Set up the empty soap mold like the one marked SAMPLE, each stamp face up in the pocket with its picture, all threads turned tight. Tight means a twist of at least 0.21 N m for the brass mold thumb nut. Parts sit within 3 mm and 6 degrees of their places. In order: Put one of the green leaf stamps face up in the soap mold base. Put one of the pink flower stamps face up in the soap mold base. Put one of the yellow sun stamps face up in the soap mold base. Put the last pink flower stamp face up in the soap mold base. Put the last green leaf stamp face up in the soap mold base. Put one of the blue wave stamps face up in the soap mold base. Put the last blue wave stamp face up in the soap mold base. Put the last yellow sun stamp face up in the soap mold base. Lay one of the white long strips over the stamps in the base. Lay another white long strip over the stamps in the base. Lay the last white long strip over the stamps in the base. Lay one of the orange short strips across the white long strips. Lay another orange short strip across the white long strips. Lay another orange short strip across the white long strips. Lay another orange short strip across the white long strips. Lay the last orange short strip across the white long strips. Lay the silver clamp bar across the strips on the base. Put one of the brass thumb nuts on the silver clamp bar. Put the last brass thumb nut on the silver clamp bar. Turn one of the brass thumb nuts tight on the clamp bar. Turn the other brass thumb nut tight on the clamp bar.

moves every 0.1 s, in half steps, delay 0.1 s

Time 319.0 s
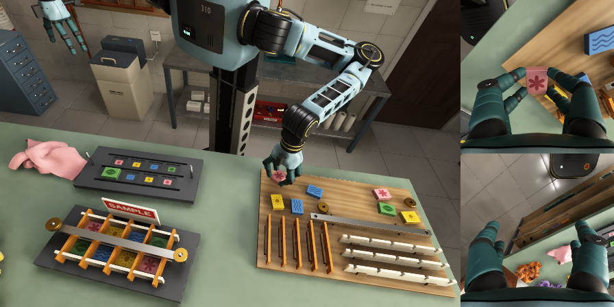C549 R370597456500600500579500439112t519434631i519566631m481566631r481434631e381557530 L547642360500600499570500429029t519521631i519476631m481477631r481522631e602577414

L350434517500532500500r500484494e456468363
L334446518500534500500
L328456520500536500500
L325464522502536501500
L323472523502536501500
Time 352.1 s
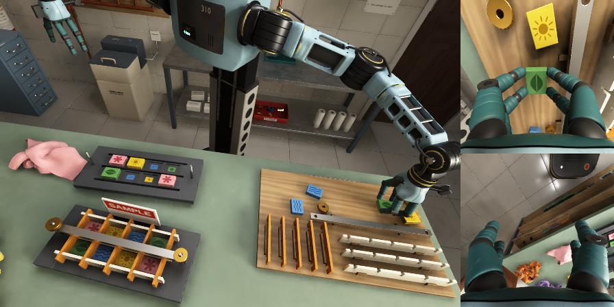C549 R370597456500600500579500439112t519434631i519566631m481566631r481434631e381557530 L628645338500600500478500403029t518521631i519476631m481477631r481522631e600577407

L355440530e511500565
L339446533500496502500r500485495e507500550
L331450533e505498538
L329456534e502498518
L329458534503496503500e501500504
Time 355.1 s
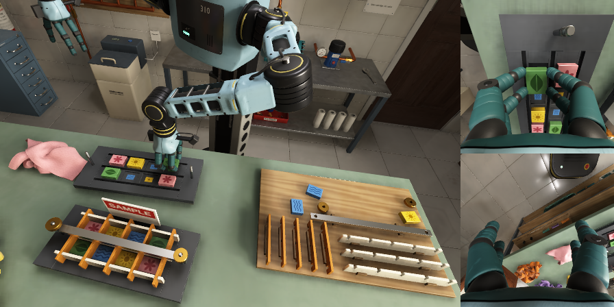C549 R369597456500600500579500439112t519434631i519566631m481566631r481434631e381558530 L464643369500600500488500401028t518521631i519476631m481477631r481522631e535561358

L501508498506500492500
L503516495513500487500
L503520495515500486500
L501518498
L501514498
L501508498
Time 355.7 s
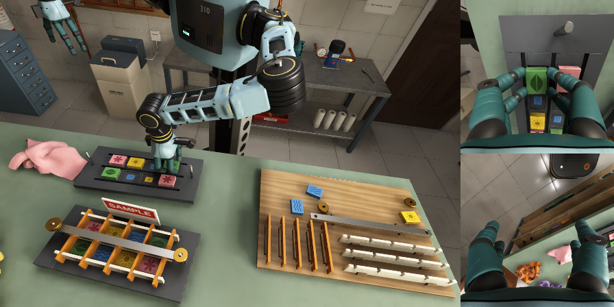C549 R369597456500600500579500439112t519434631i519566631m481566631r481434631e381558530 L464646368506600507488508401028t518521631i519476631m481477631r481522631e532563358

L499502496
L498500499498500500500
L500502500493500506500
L502504501488500511500
L503504503488500511500
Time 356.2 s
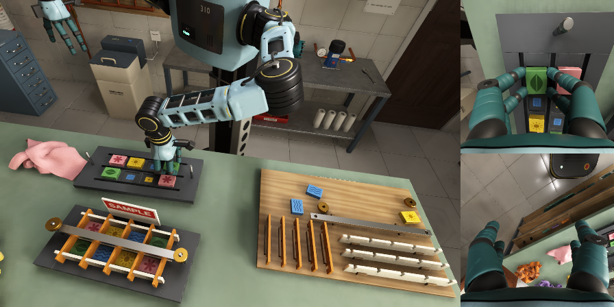C549 R369597456500600500579500439112t519434631i519566631m481566631r481434631e381558530 L464647368506600507488507401028t518521631i519476631m481477631r481522631e531564358

L503504503490500511500
hold
hold
hold
hold
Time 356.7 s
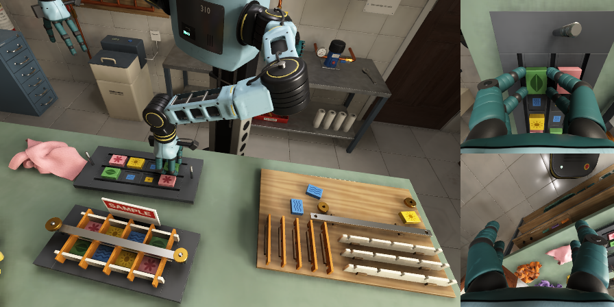C549 R370597456500600500579500439112t519434631i519566631m481566631r481434631e381558530 L464648368500600501487501401028t518521631i519476631m481477631r481522631e534564358

L501500504t500491497i500514496m500513496r500488496
L501498506t500497499i500505499m500505499r500496499
Lt500501500i500499500m500499500r500501500
L501494506t500503500i500497500m500497500r500503500
L501486506t500504500i500495500m500495500r500504500
L503472503t500514500i500487500m500487500r500513500
L504454501t500514499i500491500m500490500r500511500
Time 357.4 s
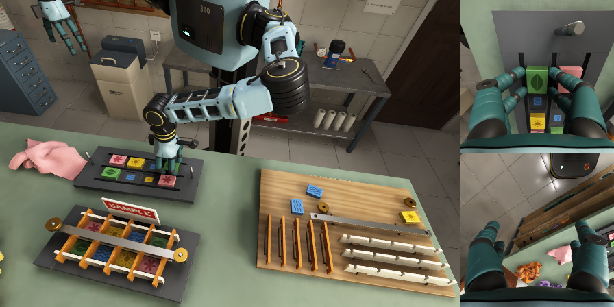C549 R369597456500600500579500439112t519434631i519566631m481566631r481434631e381558530 L464647369500600501487501401035t518524631i519473631m481474631r481525631e534563358

L510438498500504500500t500508500i500495500r500507500e519466502
L533422492500514500500i500499500m500498500
L560414484500526500500t500499500
L598420473500544500500t500499500
L631436463500558500500
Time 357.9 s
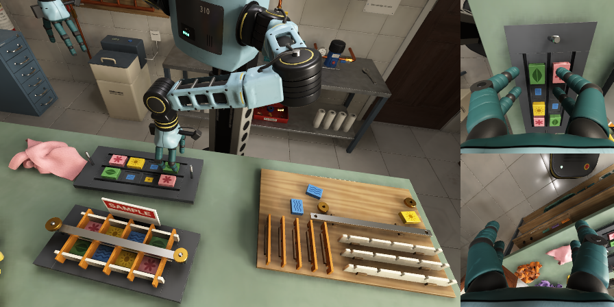C549 R369597456500600500579500439112t519434631i519566631m481566631r481434631e381558530 L468635367500600500482500402054t518536631i519465631m481465631r481535631e541557358

L654458456500570498500
L663476452500574498500
L667492451501576498500
L668504453501576498500
L668514453500578498500
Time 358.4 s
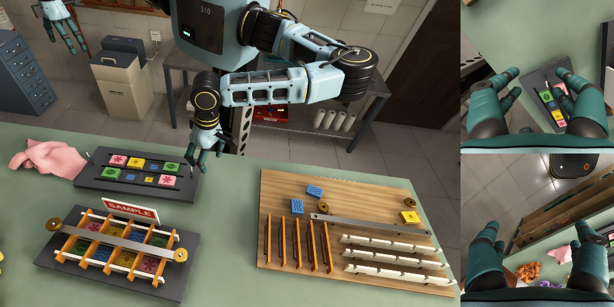C549 R370597456500600500579500439112t519434631i519566631m481566631r481434631e381558530 L496626359499600500441499419054t518535631i519465631m481465631r481535631e571560368

L668520453500578498500
L670528452499578496500
L670534452499576496500e570538605
L668540453500574498500e556536600
L662546454500574498500
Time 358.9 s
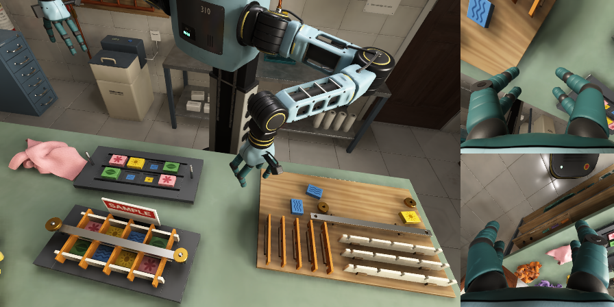C549 R370597456500600500579500439112t519434631i519566631m481566631r481434631e381558530 L528630348499600500409499460054t518535631i519465631m481465631r481535631e593569389

L651552461500568498500
L633556465498560499500
L605554473498546499500
L577550480498534499500
L547536489e501504506
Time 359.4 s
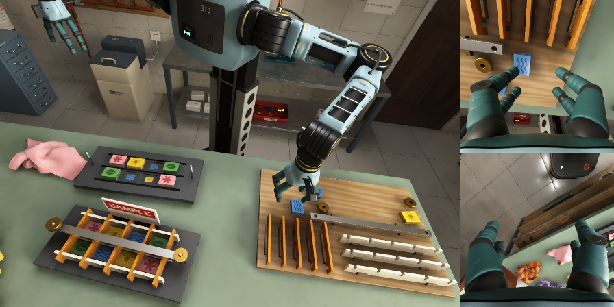C549 R370597456500600500579500439112t519434631i519566631m481566631r481434631e381557530 L556640340499600501400499502054t518535631i519465631m481465631r481535631e599572402

Le501504504
L510508500500504498500
hold
hold
hold
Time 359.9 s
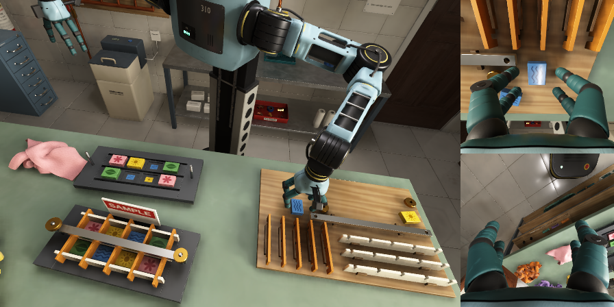C549 R370597456500600500579500439112t519434631i519566631m481566631r481434631e381557530 L561645338500600500401500511054t518535631i519465631m481465631r481535631e599573403

L494510520498500499500
L487520534
L488530536
L493532522
L498524511
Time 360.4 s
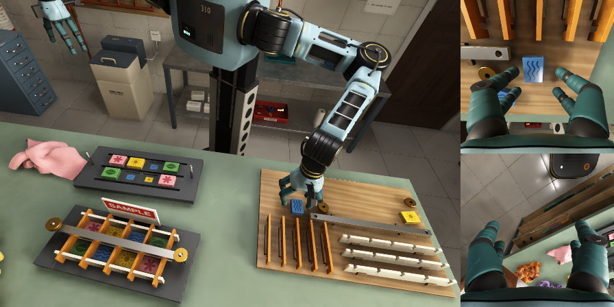C549 R370597456500600500579500439112t519434631i519566631m481566631r481434631e381557530 L560648342500600499401501511054t518535631i519465631m481465631r481535631e600573404

L499514502
L492506502
L484498504e496506493
L487486505
L494474501
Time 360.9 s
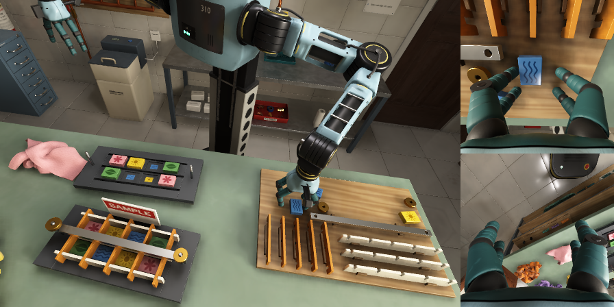C549 R370597456500600500579500439112t519434631i519566631m481566631r481434631e381557530 L558650343500600499401500512054t518535631i519465631m481465631r481535631e600572403

L507466484
L513466466
L513474466
hold
hold
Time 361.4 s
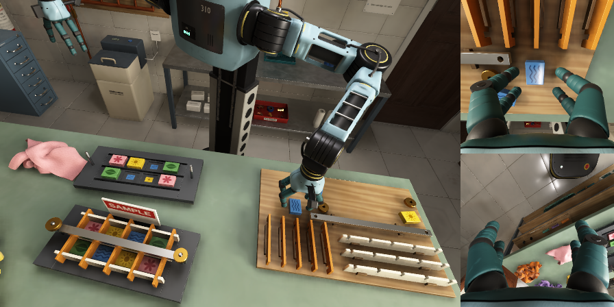C549 R370597456500600500579500439112t519434631i519566631m481566631r481434631e381557530 L559645339500600500401500511054t518535631i519465631m481465631r481535631e599573402

hold
hold
hold
L502516501500502500500t500495500i500505500m500505500r500495500
L504532501
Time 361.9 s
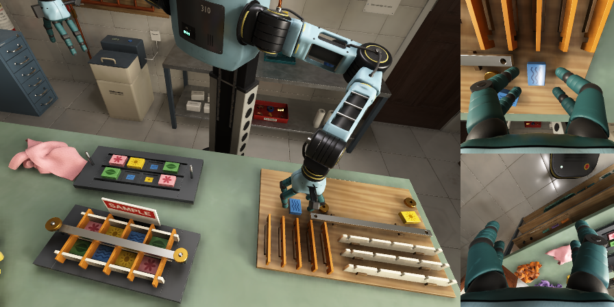C549 R370597456500600500579500439112t519434631i519566631m481566631r481434631e381557530 L560644338500600499401500511054t518535631i519465631m481465631r481535631e599572402

L506538501t500495500i500505500m500505500r500495500
L504532501t500495500i500505500m500505500r500495500
Lt500495500i500505500m500505500r500495500
L501508504t500495500i500505500m500505500r500495500
Lt500495500i500505500m500506500r500495500e501506504
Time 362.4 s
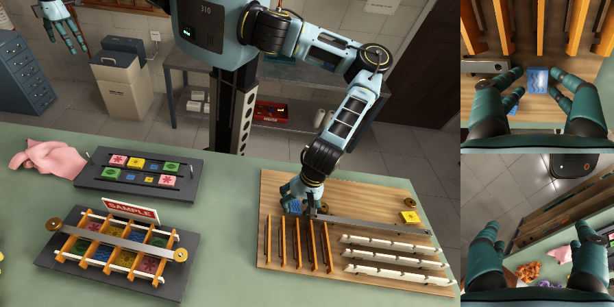C549 R370597456500600500579500439112t519434631i519566631m481566631r481434631e381557530 L560650338500600500401500512038t518527631i519472631m481472631r481527631e598572400

Lt500495500i500505500m500506500r500495500
Lt500495500i500505500m500506500r500495500
L500496502t500499500i500502500m500502500r500499500
L494478501t500495498i500508497m500508497r500493498
L482458504500494500500t500491497i500514495m500514495r500487496
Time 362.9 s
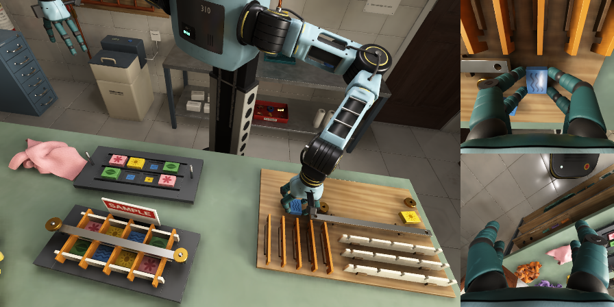C549 R370597456500600500579500439112t519434631i519566631m481566631r481434631e381557530 L560650338500600500401500512031t518523632i519476632m481476632r481524631e598573401

L451442509500482500500t500488496i500518494m500518494r500483494
L417438515500470500500i500517495m500516495
L382440521500458500500i500516495e478494452
L358442525500450500500t500490497
L344448528500444500500
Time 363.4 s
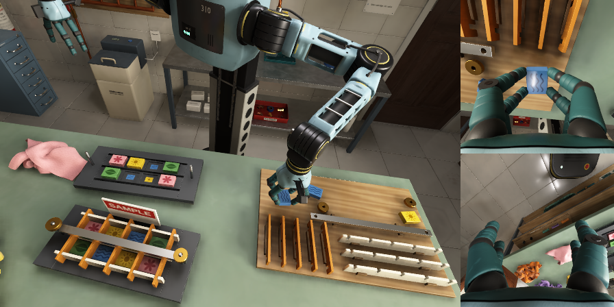C549 R370597456500600500579500439112t519434631i519566631m481566631r481434631e381557530 L546640340500600499400500496028t518522631i519477631m481478631r481522631e597571398

L337452530500442502500
L335458530500440502500
L333462531500438502500
L331466531500438502500
L329470532500438502500e370448401
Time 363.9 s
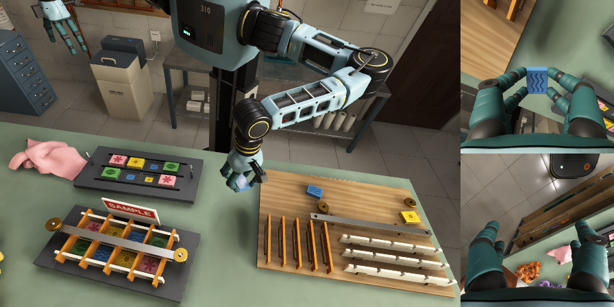C549 R370597456500600500579500439112t519434631i519566631m481566631r481434631e381557530 L514631346501600499410501457028t518522631i519477631m481478631r481522631e585565379

L329476532500438502500e358450412
L329480532500438502500e349454426
L328484530500438502500e336458442
L326490530500438502500
L326498530499438502500
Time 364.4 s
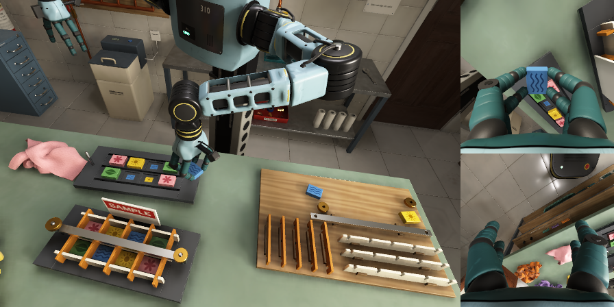C549 R369597456500600500579500439112t519434631i519566631m481566631r481434631e381557530 L480627351502600500436501423028t518522631i519477631m481478631r481522631e557556362

L327506532499438504500
L329520532499440504500
L335534530499442504500
L356556527499448504500
L384572523499458504500
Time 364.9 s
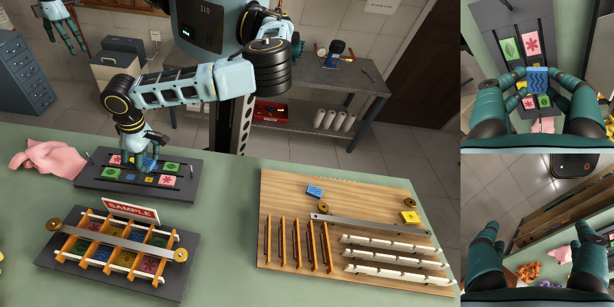C549 R369597456500600500579500439112t519434631i519566631m481566631r481434631e381558530 L447630357502600501472501404028t518522631i519477631m481478631r481522631e523555359

L424578516499472504500
L459572508499484504500
L484550502
L496528499
hold
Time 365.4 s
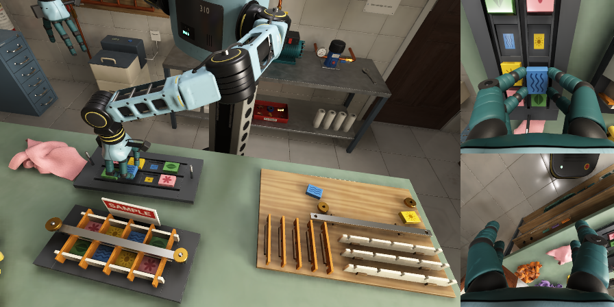C549 R369597456500600500579500439112t519434631i519566631m481566631r481434631e381558530 L434643360501600501488501401028t518522631i519477631m481478631r481522631e506563364

L502504500
hold
hold
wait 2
L506500499
hold
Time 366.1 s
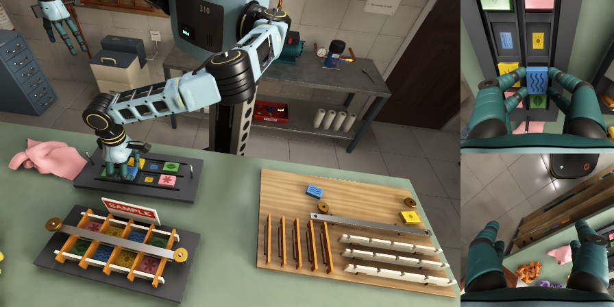C549 R369597456500600500579500439112t519434631i519566631m481566631r481434631e381558530 L434644359500600501488501401028t518522631i519477631m481478631r481522631e506564364

hold
hold
hold
L506502501491500496500
L506508501482500494500
L506514501482500494500
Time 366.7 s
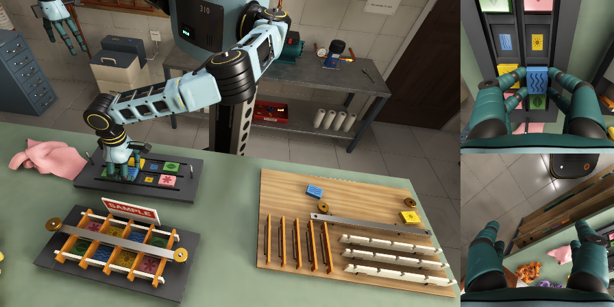C549 R369597456500600500579500439112t519434631i519566631m481566631r481434631e381558530 L434644359501600499488499401028t518522631i519477631m481478631r481522631e506564364

L504514501
L502512501
L500506502
L499502504
hold
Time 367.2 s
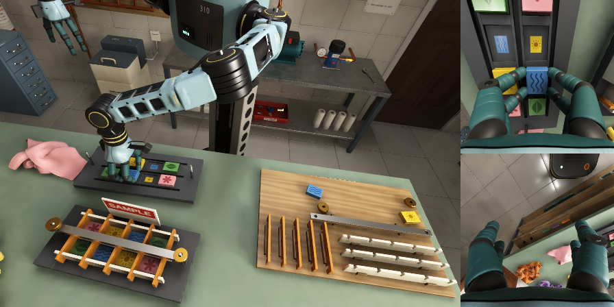C549 R369597456500600500579500439112t519434631i519566631m481566631r481434631e381558530 L434647359503600492488492401028t518522631i519477631m481478631r481522631e504564365

L501502504507500503500
L504504499512500507500
L505504497514500509500
L507504496512500507500
L505502497
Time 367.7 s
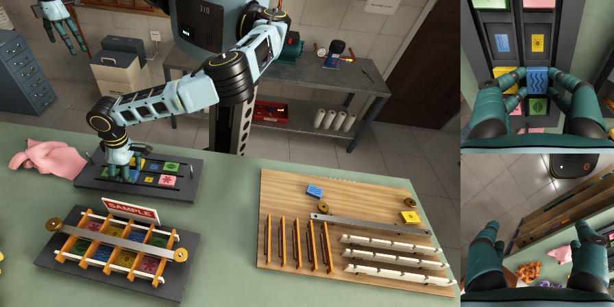C549 R369597456500600500579500439112t519434631i519566631m481566631r481434631e381558530 L434648359500600498488498401028t518522631i519477631m481478631r481522631e506565364

L504500499505500503500
L504500499
hold
hold
L504498499t500492498i500512496m500513496r500488496
L503496497t500497499i500504499m500504499r500496499
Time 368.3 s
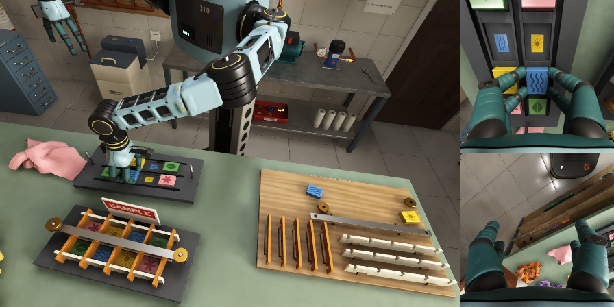C549 R369597456500600500579500439112t519434631i519566631m481566631r481434631e381558530 L434648359498600501488500401029t518522631i519477631m481478631r481522631e507566364

Lt500501500i500499500m500499500r500501500
L503492495t500503500i500497500m500497500r500503500
L503484497t500505500i500495500m500495500r500505500
L504472499t500512500i500488500m500488500r500512500
L508454500t500510500i500491500m500490500r500510500
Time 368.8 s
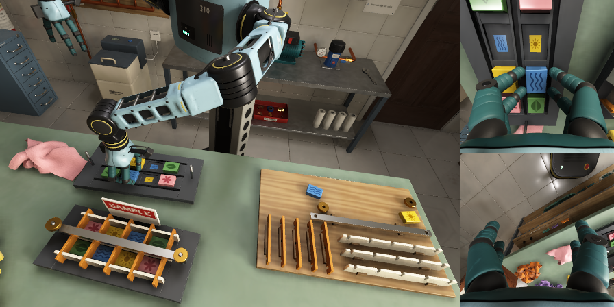C549 R369597456500600500579500439112t519434631i519566631m481566631r481434631e381558530 L434646358499600501488500401037t518526631i519473631m481473631r481526631e507566363

L518440500m500493500
L551430500500504500500m500498500e554450483
L592430497500506498500e587450476
L633438496500508498500e628452474
L663450495501510498500e654464481
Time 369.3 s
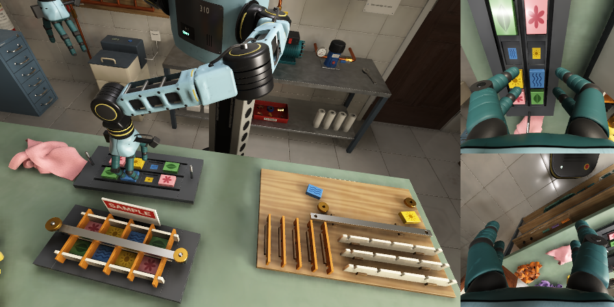C549 R369597456500600500579500439112t519434631i519566631m481566631r481434631e381558530 L443634358498600500486500401053t518535631i519465631m481465631r481535631e515558361

L680464495501512498500
L688474495501512498500
L690484497501514498500
L690490497501514498500
L690496497503514497500
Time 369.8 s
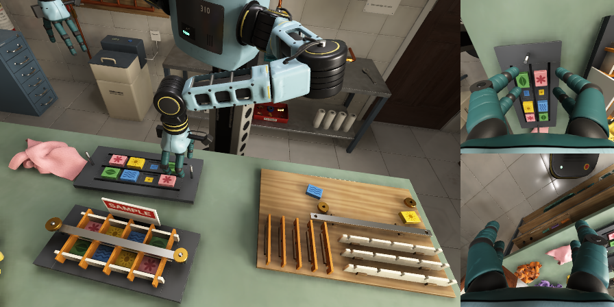C549 R369597456500600500579500439112t519434631i519566631m481566631r481434631e381558530 L478628356498600499478499402054t518535631i519465631m481465631r481535631e549554360

L690500497501512498500
L690504497501512496500
L690508497501512496500
L691512499501512496500e623578650
L690516497501512496500e601576659
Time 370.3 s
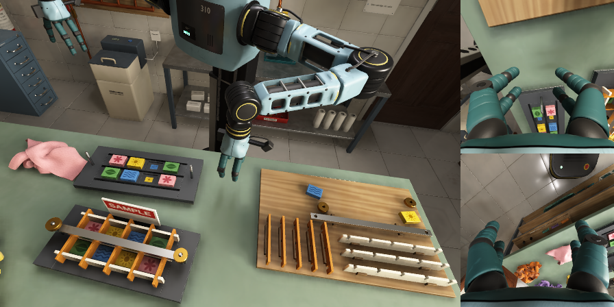C549 R370597456500600500579500439112t519434631i519566631m481566631r481434631e381558530 L515628354498600500470499405054t518535631i519465631m481465631r481535631e585565378

L689520499501514496500e576566659
L688524497501514496500e553550650
L688530497499512496500e537534639
L686536498499512496500e522522622
L674544498499510496500e513512600
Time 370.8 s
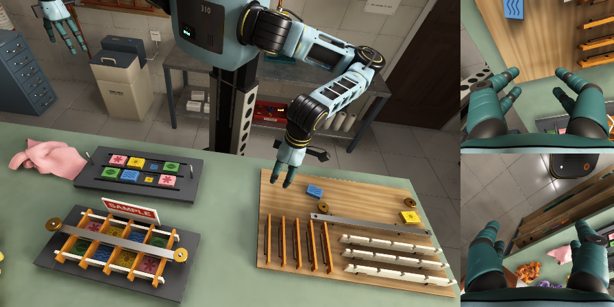C549 R370597456500600500579500439112t519434631i519566631m481566631r481434631e381557530 L551632353498600500462499408054t518535631i519465631m481465631r481535631e600577409

L656550499499510496500e507504574
L621554500499508496500e503502547
L584552501e500504527
L549538501e501500512
Le499502504
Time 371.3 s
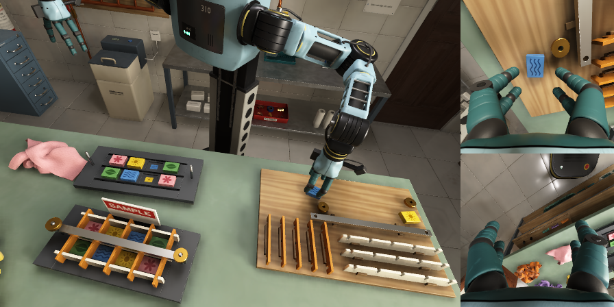C549 R370597456500600500579500439112t519434631i519566631m481566631r481434631e381557530 L577642352499600500457500410054t518535631i519465631m481465631r481535631e602579424

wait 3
L500500502
hold
hold
L499500502
L497500503
hold
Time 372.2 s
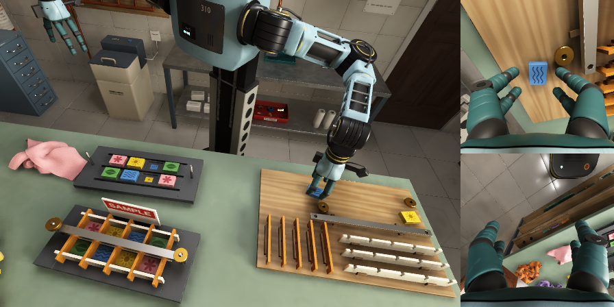C549 R370597456500600500579500439112t519434631i519566631m481566631r481434631e381557530 L579644352500600500456500410054t518535631i519465631m481465631r481535631e602579424

hold
hold
hold
L489512515
L480524527500502500500
L480534527
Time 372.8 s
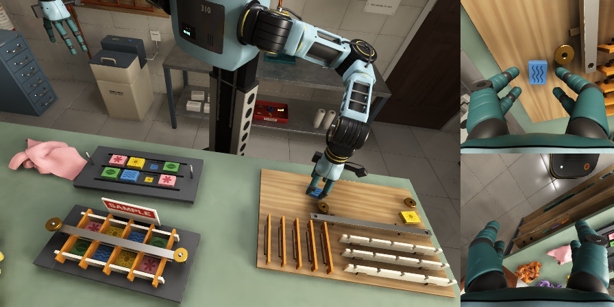C549 R370597456500600500579500439112t519434631i519566631m481566631r481434631e381557530 L578644353500600500456500410054t518535631i519465631m481465631r481535631e602579425

L488534519e502490501
L496526509e503486493
L499514504e504480493
L504506509e503486503
L508498517
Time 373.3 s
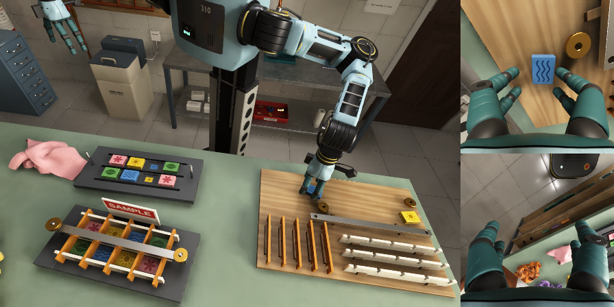C549 R370597456500600500579500439112t519434631i519566631m481566631r481434631e381557530 L575650356500600500456500410054t518535631i519465631m481465631r481535631e603577425

L508488515
L506476507
L513466487
L522466472
L522474472
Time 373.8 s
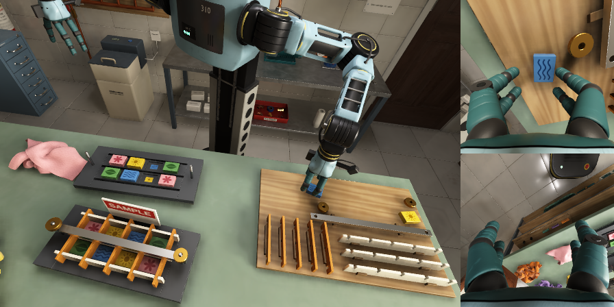C549 R370597456500600500579500439112t519434631i519566631m481566631r481434631e381557530 L576647357500600500456500410054t518535631i519465631m481465631r481535631e603576427

hold
hold
L502496500500500500500
hold
hold
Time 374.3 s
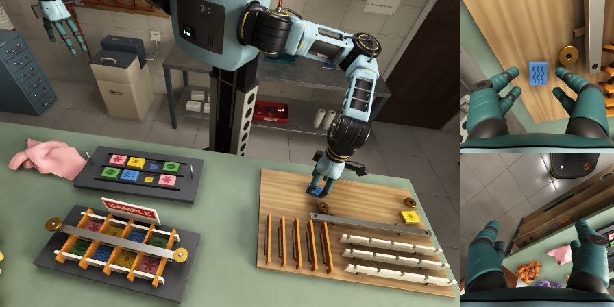C549 R370597456500600500579500439112t519434631i519566631m481566631r481434631e381557530 L579644354500600500456500410054t518535631i519465631m481465631r481535631e603575425

L502516500t500495500i500505500m500505500r500495500e499506496
L502532500e499508494
L502538500500498500500t500495500i500505500m500505500r500495500e498510490
L500532500t500495500i500505500m500505500r500495500e499508494
L500520502t500495500i500505500m500505500r500495500
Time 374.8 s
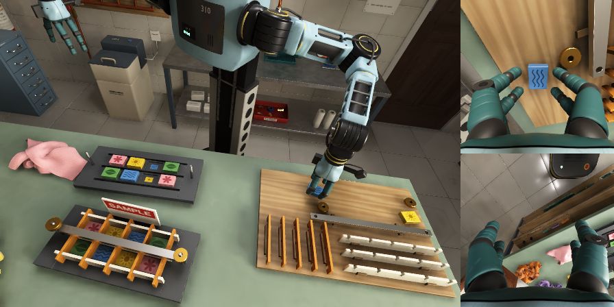C549 R370597456500600500579500439112t519434631i519566631m481566631r481434631e381557530 L579648354500600500456500410045t518530631i519469631m481469631r481531631e603576424

Lt500495500i500505500m500505500r500495500
Lt500495500i500505500m500506500r500495500
Lt500495500i500505500m500506500r500495500
Lt500495500i500505500m500506500r500495500
L500496500t500499500i500501500m500502500r500499500
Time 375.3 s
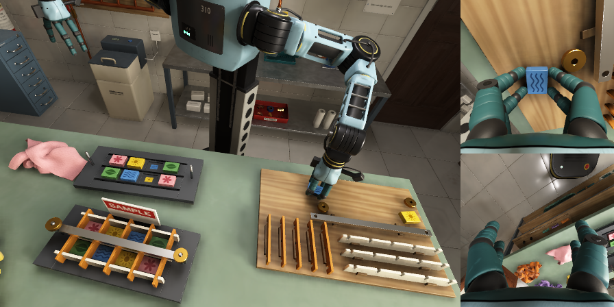C549 R370597456500600500579500439112t519434631i519566631m481566631r481434631e381558530 L579650354500600500456500410031t518523631i519475631m481476632r481524631e603576424

L494478501t500496499i500508498m500508498r500493499
L482458504t500492497i500514495m500514495r500487496
L450442507500496500500t500489496i500518494m500518493r500483494e499498496
L414438512500494500500i500516495m500517494e498500482
L378440516500490500500e498500464
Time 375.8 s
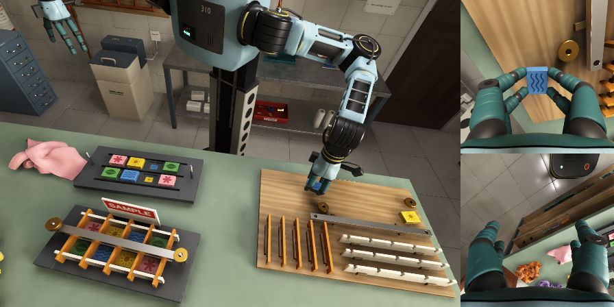C549 R370597456500600500579500439112t519434631i519566631m481566631r481434631e381557530 L575644354500600500457500410029t518522631i519477631m481478631r481523631e603576424

L355444520500490500500e494498440
L339448521500488500500e491492416
L333452523500488502500e482490395
L329458524502488501500e470484373
L329462525502488501500
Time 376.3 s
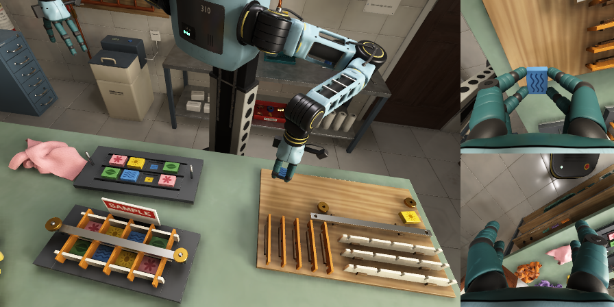C549 R370597456500600500579500439112t519434631i519566631m481566631r481434631e381557530 L546634357501600499464500407028t518522630i519477631m481478631r481523631e602575412

L327466526500488502500
L327470526500486502500
L325476526500486502500
L325480526500486502500
L323486527500486502500e345432372
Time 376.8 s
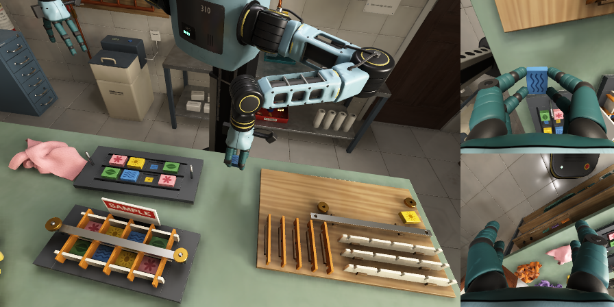C549 R370597456500600500579500439112t519434631i519566631m481566631r481434631e381557530 L512628362501600500473500404028t518522630i519477631m481478631r481523631e588566382

L323490527501486504500e327438394
L323498527501486504500e318448417
L323506527501488504500
L325520526501488504500
L329534525501488504500
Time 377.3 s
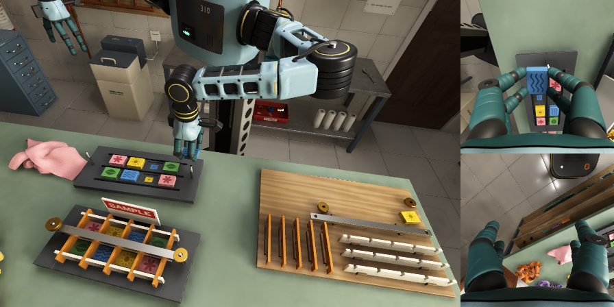C549 R369597456500600500579500439112t519434631i519566631m481566631r481434631e381557530 L477627366502600500481501402028t518522630i519477631m481478631r481523631e554555361

L351554522501488504500
L379570518499490504500
L421578512
L455574509
L481552505
